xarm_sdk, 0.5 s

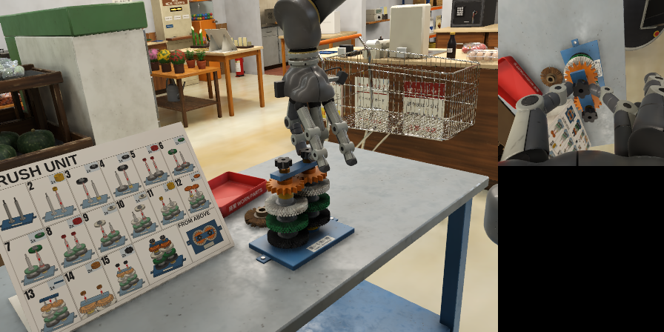R 495 255 1002, 0 0 -100, -99 11 0, 25, tips 0 -25 175, 30 114 166, 0 23 177, -30 115 165. Base. Camera -225 771 1306, 83 -43 -35, -49 -87 -9
arm.set_servo_cartesian([494.9, 254.6, 1002.3, 180.0, 0.0, -96.5])
arm.set_gripper_position(138)
arm.move_thumb(0.0, -25.2, 174.9)
arm.move_index(30.3, 113.9, 165.6)
arm.move_middle(0.0, 22.8, 177.2)
arm.move_ring(-30.3, 114.6, 165.0)
base.move(0.0, 0.0, 0.0)

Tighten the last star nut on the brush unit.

arm.set_servo_cartesian([495.1, 254.8, 1002.9, 180.0, -0.1, -114.0])
arm.set_gripper_position(56)
arm.move_thumb(0.0, 2.3, 162.5)
arm.move_index(30.3, 98.5, 175.3)
arm.move_middle(0.0, -19.6, 154.9)
arm.move_ring(-30.3, 99.2, 174.8)
base.move(0.2, 0.1, 0.0)
